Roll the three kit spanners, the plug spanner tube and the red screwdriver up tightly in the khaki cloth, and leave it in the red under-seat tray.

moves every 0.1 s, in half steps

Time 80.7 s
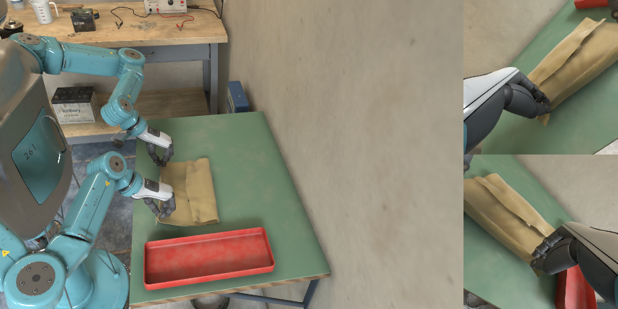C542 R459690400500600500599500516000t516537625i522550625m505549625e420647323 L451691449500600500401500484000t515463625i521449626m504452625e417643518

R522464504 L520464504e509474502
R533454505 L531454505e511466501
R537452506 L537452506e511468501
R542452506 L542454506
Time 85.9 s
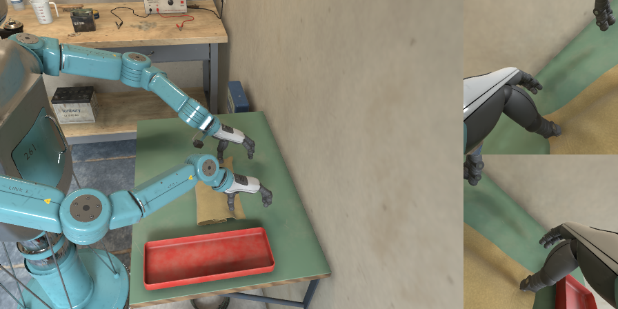C542 R519690410515599503598485516083t515498624i521595625m504596625e433641356 L510691458515599502402515484082t515502624i521405625m504405625e425639504

R493460498501500502500 L492460500501500502500
R480464496498500507500 L481464499500500506500
R471470494498500507500 L472470498500500506500
R464482490498500507500 L466482498498500507500
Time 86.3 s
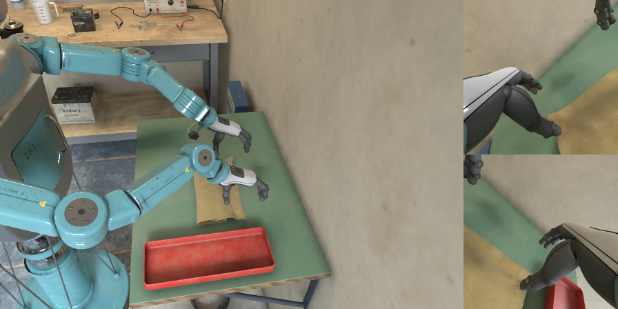C542 R515683408512599502598488516083t515498624i521595625m504596625e434638352 L505684458512599502402512484082t515502624i521405625m504405625e425636507

R459494489500500508500 L462492499498500509500e494490521
R457500490500500508500 L460500497500500508500e493492519
R459500489498500507500 L458500498500500506500
R459500487498500507500e495498468 L458502498498500507500
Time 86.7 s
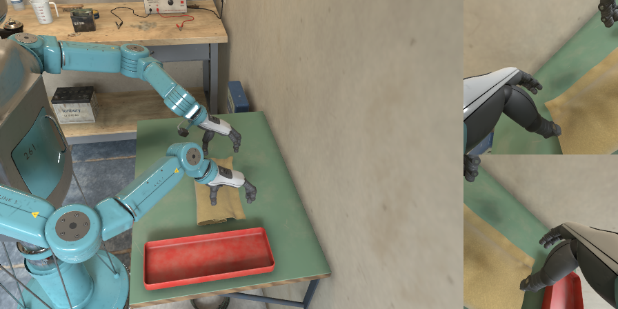C542 R505683406507600501599493516083t515498624i521595625m504596625e432639345 L496683457507600501401507484082t515502624i521405625m504405625e424635511

R457502488498500507500e493498469 L458502498498500507500
R457502488500500506500e493498471 L460502497500500506500
R457500490500500506500e492502473 L460500497500500506500
R462500491498500507500 L462502499500500506500
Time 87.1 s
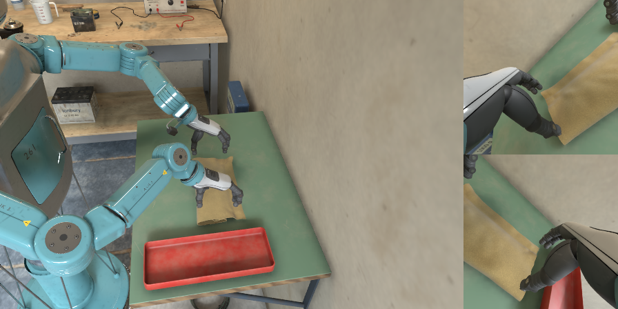C542 R496683403502600500599498516083t515498624i521595625m504596625e431639338 L487683457502600500401502484082t515502624i521405625m504405625e422635515

R469500493500500506500 L468502499500500506500
R480502496 L481500499
hold
R500500500
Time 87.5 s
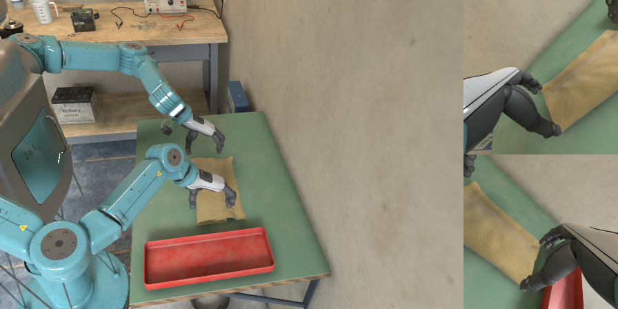C542 R492683403500600501599500515083t515498624i521595625m504596625e430640336 L484684457500600500401500484082t515502624i521405625m504405625e421636516

hold
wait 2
R499500502 L498500501
R497500505 L495500506 B501499499
R495500510498498501500 L493500511500498500500 B503497497
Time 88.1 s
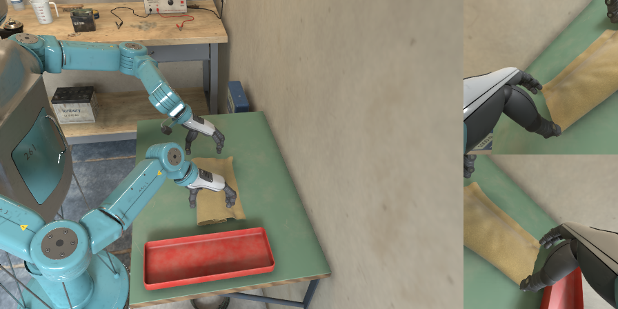C542 R492683403500600501599500515083t515498624i521595625m504596625e430640336 L484683457500600500401500484082t515502624i521405625m504405625e421636516

R492502515 L490500515 B504496496
R491502519500498500500 L487502519500498500500 B506495495
R487500525500498500500 L483500526 B507494494
R486500529500496500500 L479500529500498500500 B508493493
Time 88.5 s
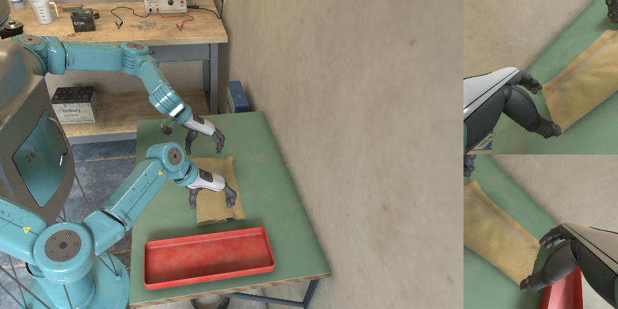C542 R492683403500600500599500515083t515498624i521595625m504596625e432640335 L484683457500600500401500484082t515502624i521405625m504405625e422636517

R483500534 L478500532500496500500 B508492492
R482500537500496500500 L475500535500496500500 B509491491
R480500539500496500500 L472500538500496500500e477490534 B510490491
R478500540500496500500 L472500540501496502500 B511490490
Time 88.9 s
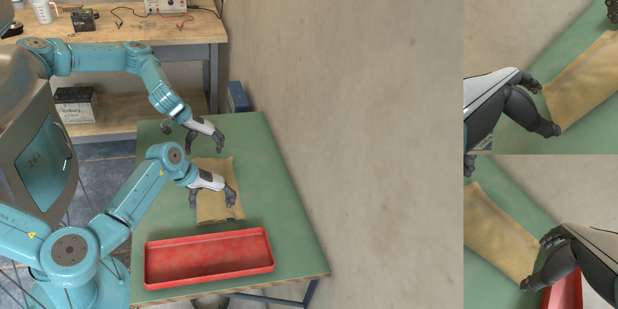C542 R492683403500600500599500516083t515498624i521595625m504596625e435641333 L484684457501600500401501484082t515502624i521405625m504405625e424635518

R477500542500496500500 L470500540501496502500 B512490490
R478500544500496500500 L469502543500494500500 B512489490
R478500546500494500500e506498527 L469500543500494500500 B511489489
R477500542e506496525 L469500543 B511489489
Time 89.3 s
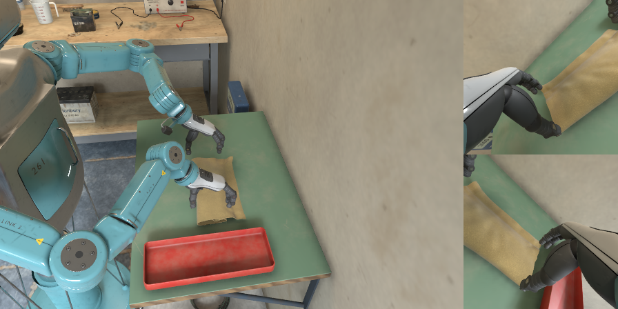C542 R493683403500600500599500516083t515498624i521595625m504596625e439641332 L484684457500600500401500484082t515502624i521405625m504405625e426634519

R477498542500496500500 L469500543500496500500 B511490489
R477502542500496500500 L471502542500496500500 B511490490
R480502539500496500500 L473500537501496502500 B511490491
R480500537500496500500 L475500535501496502500 B510491491
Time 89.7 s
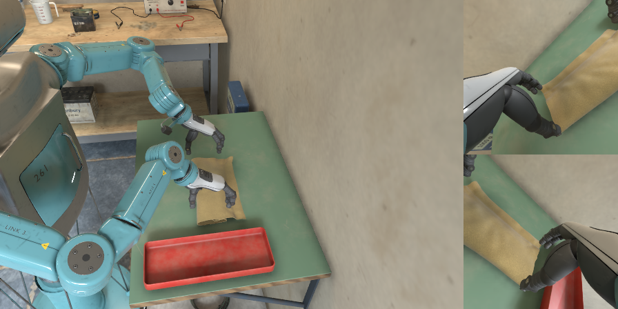C542 R492683403500600500599500516083t515498624i521595625m504596625e442642330 L484684457500600500401500484082t515502624i521405625m504405625e427632520

R483500532501496502500 L476500532500496500500 B509492492
R484500530 L478500530 B508493493
R487498527500498500500 L480500525500498500500 B507494494
R490500522 L485500519 B505495495
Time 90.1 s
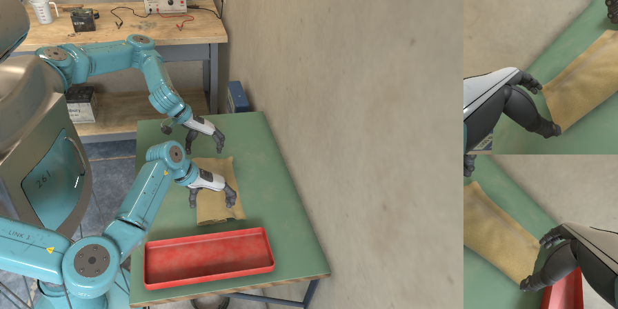C542 R492683403500600500599500515083t515498624i521595625m504596625e444642330 L484684457500600500401500484082t515502624i521405625m504405625e427631520

R492500517500498500500 L488500516501498502500 B504496496
R493500512 L491500511 B503497497
R497500505500498500500 L496500507500498500500
hold
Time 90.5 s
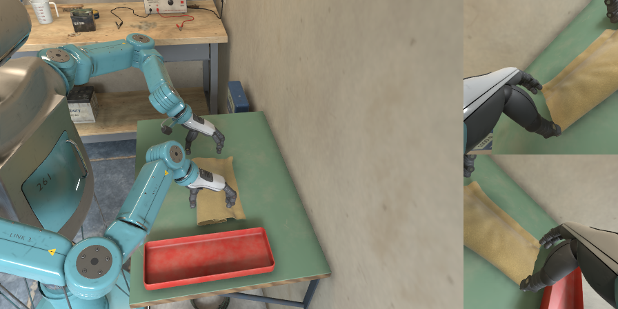C542 R493683403500600500599500516083t515498624i521595625m504596625e445643329 L484684457500600500401500484082t515502624i521405625m504405625e427630519

hold
hold
R500500500
hold
hold
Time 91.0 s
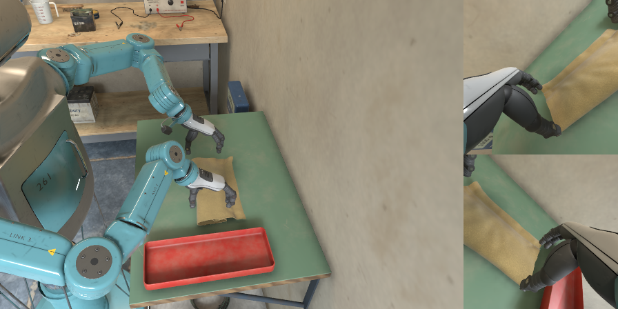C542 R492683403500600500599500516083t515498624i521595625m504596625e445643329 L484683457500600500401500484082t515502624i521405625m504405625e427630520

R504520499 L502520499
R506540498500498500500 L502538499
R506548498 L502546499
R504542499 L502542499
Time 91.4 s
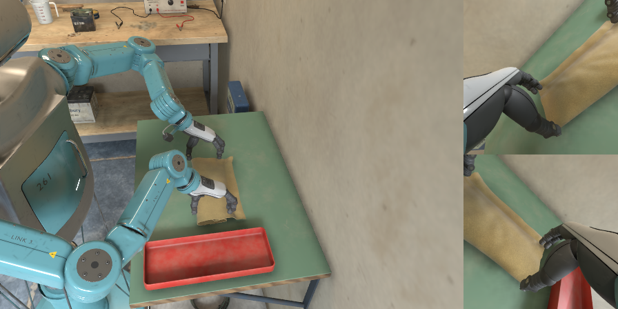C542 R493691403500600500599500517083t515498624i521595625m504596625e444646329 L484691457500600500401500484082t515502624i521405625m504405625e427632519

R500534500 L500534500
R498524501 L500524500
R500512500 L500514500
hold
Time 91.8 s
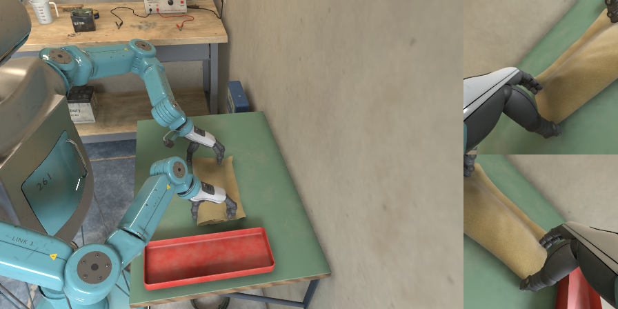C542 R493695403500600500599500517082t515498624i521595625m504596625e442648330 L484695457500600500401500484082t515502624i521405625m504405625e427635518

R500502500
L500500500500498500500
Rm499500500
hold
Rt500502500i500496500m500497500 Lt500496500i500504500m500503500
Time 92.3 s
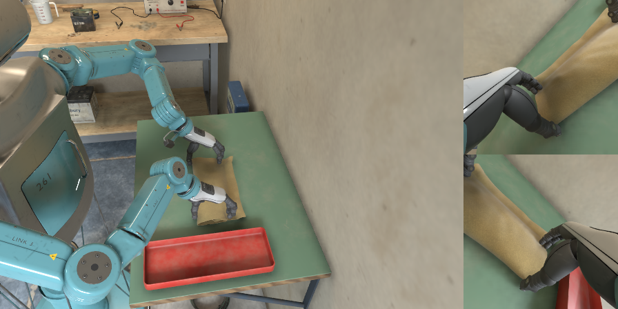C542 R493695403500600500599500517083t515498624i521595625m504596625e442648330 L484695457500600500401500483082t515502624i521405625m504405625e427635518

Rt500505500i500494500m500495500 Lt500493500i500506500m500506500
Ri500494500 Li500506500
Rt500504500i500494500m500495500 Lt500494500i500506500m500505500
Rt500504500i500494500m500495500 Lt500494500i500506500m500505500
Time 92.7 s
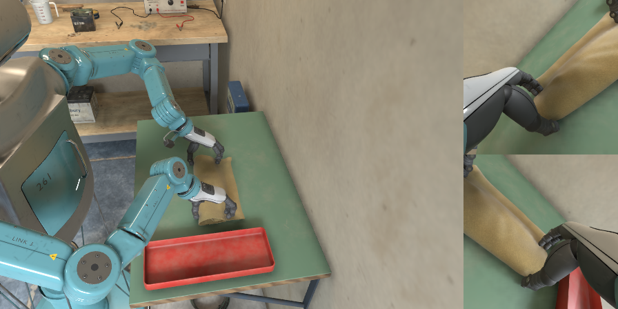C542 R493695403500600500599500517072t515503625i521588625m504592625e442648330 L484695457500600500401500483069t515495624i521412625m504411625e427635518

Rt500504500i500494500m500495500 Lt500494500i500506500m500505500
Rt500504500i500494500m500495500 Lt500494500i500506500m500505500
Rt500504500i500495500m500495500 Lt500495500i500505500m500505500
Rt500504500i500495500m500495500 Lt500495500i500505500m500505500
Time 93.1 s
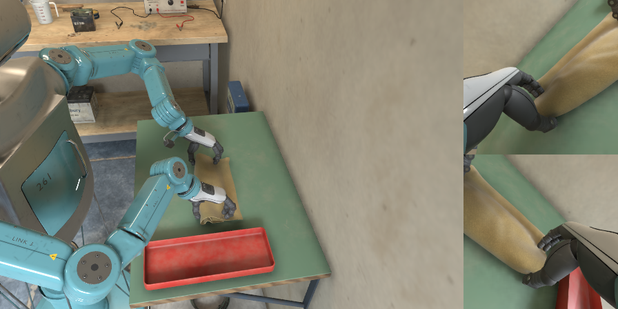C542 R493695403500600500599500517062t515507624i521581625m504586625e442648330 L484695457500600500401500483056t515489624i521419625m504417625e427635518

Rt500504500i500495500m500495500 Lt500496500i500505500m500505500
Rt500504500i500495500m500495500 Lt500496500i500505500m500505500
Rt500505500i500495500m500495500 Lt500496500i500505500m500505500
Ri500496500m500495500 Lt500496500i500504500m500505500
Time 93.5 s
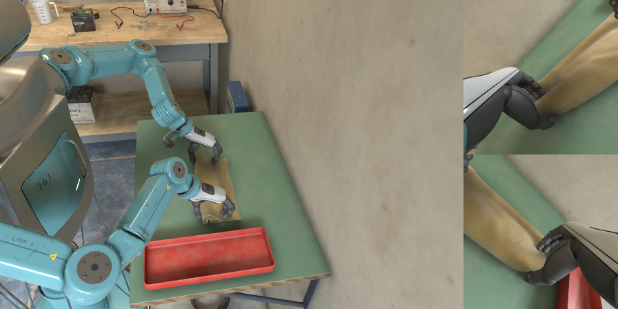C542 R493695403500600500599500517052t515511624i521576625m504581625e442648330 L484695457500600500401500483046t515484624i521424625m504423625e427635518

Rt500504500i500496500m500495500 Lt500496500i500504500m500504500
Rt500504500i500496500m500495500 Lt500496500i500504500m500504500
Rt500505500i500496500m500495500 Lt500496500i500504500m500504500
Rt500505500i500496500m500495500 Lt500496500i500504500m500504500
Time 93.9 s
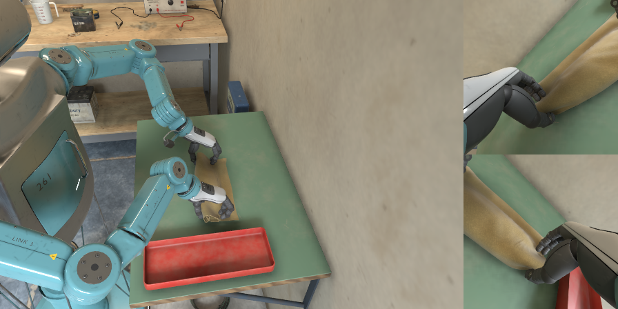C542 R493695403500600500599500517042t516516625i521572625m504575625e442648330 L484695457500600500401500483037t516480624i521428625m505428625e427635518

Rt500505500i500496500m500495500 Lt500496500i500504500m500504500
Rt500505500i500496500m500495500 Lt499496500i500505500m500504500
Rt500505500i500495500m500495500 Lt499496500i500505500m500504500
Rt499505500i500495500m500495500 Lt500496500i500505500m500504500
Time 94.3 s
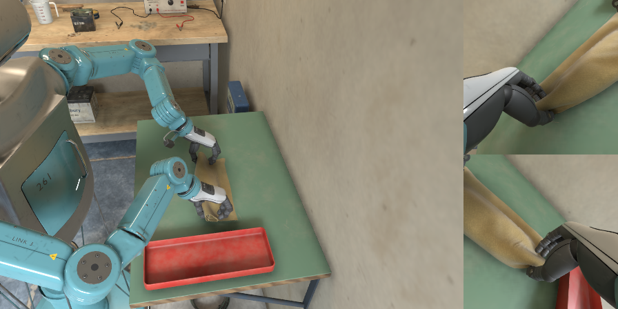C542 R493695403500600500599500517032t516522625i521568625m504569625e442648330 L484695457500600500401500483028t515476624i521433625m505433625e427635518

Rt499505500i500495500m500495500 Lt500496500i500505500m500504500
Rt500505500i500494500m500495500 Lt500495500i500506500m500504500
Rt500506500i500494500m500495500 Lt500495500i500506500m500504500
Rt500506500i500493500m500495500 Lt500495500i500507499m500504500
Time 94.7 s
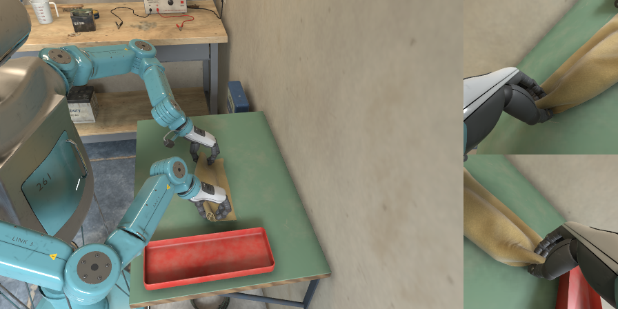C542 R493695403500600500599500517021t515527625i521563626m504563625e442648330 L484695457500600500401500483019t515472625i521438626m505438625e427635518

Rt500506499i500493499m500495500 Lt500495500i500507499m500505500
Rt500506500i500492499m500495500 Lt500494500i500507499m500505500
Rt500505500i500492499m500495500 Lt500494500i500506500m500505500
Rt500505500m500495500 Lt500493499i499507499m500505500
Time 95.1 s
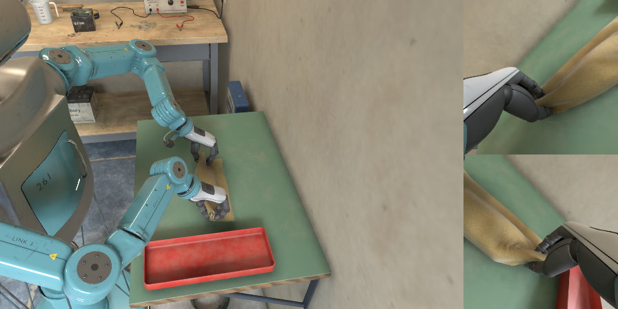C542 R493695403500600500599500517010t516532625i521557626m504557625e442648330 L484695457500600500401500483011t516468625i522442626m505443626e427635518

Rt499507499i500493499m500495500 Lt500492499i499503499m500505500
Ri500492499m500494500 Lt499496499m500506500
Rt499503499i500498499m500494499 Lm500507499
Rm500493499 Lt499495499i500503499m500503499
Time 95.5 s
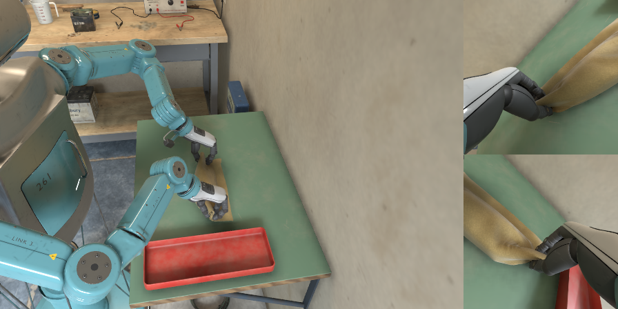C542 R493695403500600500599500517005t516533625i522554626m504553626e442648330 L484695457500600500401500483008t516468626i521443626m504446627e427635518

Rt500507498i499494498m500497498 Lt500487497i500507498m500504498
Rt501515496i499489497m500496498 Lt501480494i499512496m500506496
Rt502522492i498484494m500494496 Lt502475491i499515494m500508495
Rt502524491i498484493
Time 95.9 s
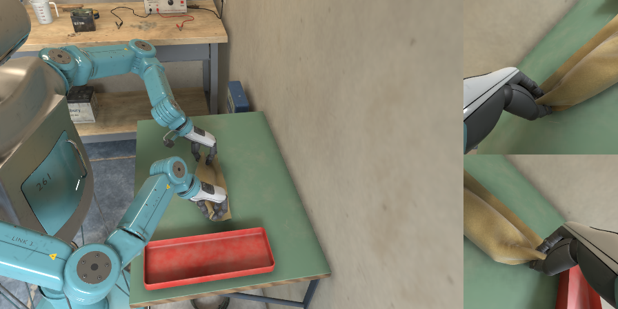C542 R493695403500600500599500517002t516534625i521552626m504551626e442648330 L484695457500600500401500483004t516465625i521444626m504449625e427635518

Rm501493496 Lt502477491
R500502500 L500500500
R500492500 L500492500
R502480499 L500480500
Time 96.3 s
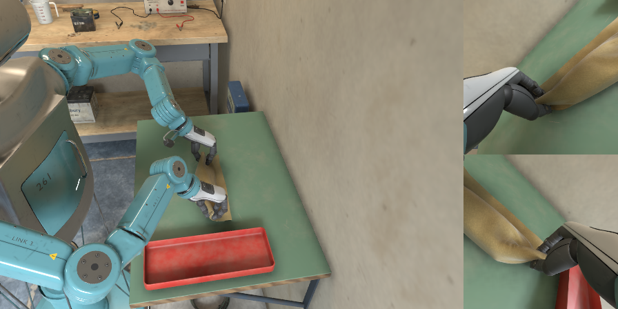C542 R493694403500600500599500517002t515535625i520552626m504552626e443648330 L484694457500600500401500483002t516464625i522444626m504450624e427635518

R502466499 L501466502
R499456498 L500456500
R500450500e512472497 L500452500
R500452500e512472498 L500454500
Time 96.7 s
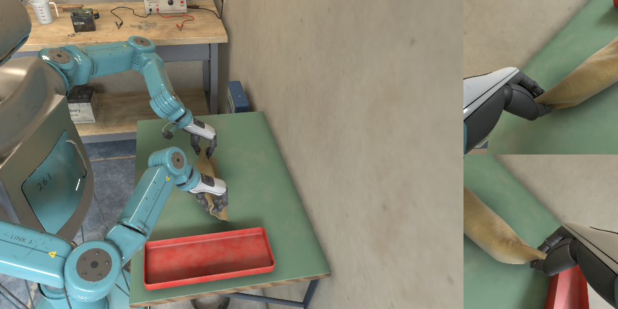C542 R493686403500600500599500517001t515535625i520552626m504552626e444644329 L484686457500600500401500483002t516464625i522444626m504450624e427632519

R500470500e506482500 L500470500
hold
hold
hold
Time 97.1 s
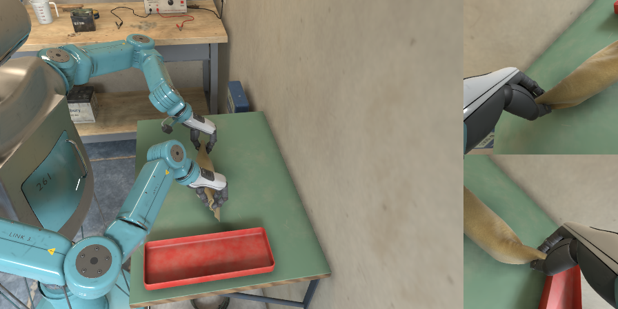C542 R493682403500600500599500517001t515535625i520552626m504552626e445642329 L484682457500600500401500483002t516464625i522444626m504450624e427630519

hold
R500498500
hold
R499498498 L500498500500502500500
R488490489500510500500 L510490493500508500500
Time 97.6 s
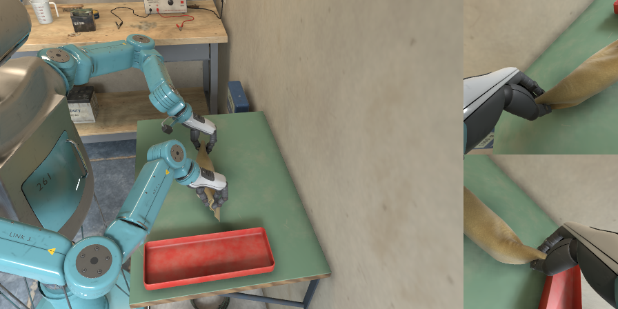C542 R493682403500600500599500517001t515535625i520552626m504552626e445642329 L484682457500600500401500483002t516464625i522444626m504450624e427630519

R475480478500522500500 L524480482500518500500
R464474471500530500500 L535474471500526500500
R457472467500534500500 L541470463500530500500
R453470468500536500500e501494496 L544468458500532500500e531488478
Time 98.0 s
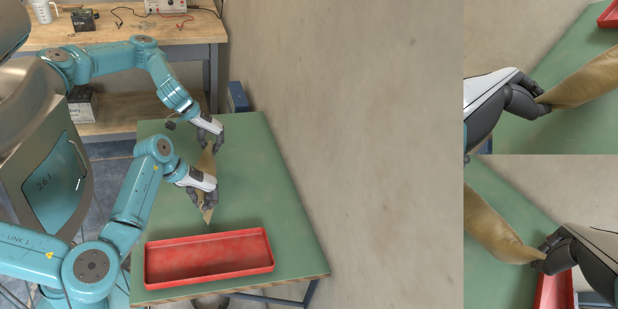C542 R486677397500600500600500497001t515535625i520552626m504552626e445642327 L491678452500600500400500500002t516463625i522444626m504450624e431629517

R454472472500538500500e508478498 L543470456498532501500e532488476
R457474475498538501500e511468503 L542476452498532499500e536492473
R456480480499536502500t503522492e511470509 L541480448499532498500
R458482485499536502500e514456512 L540482444500532500500
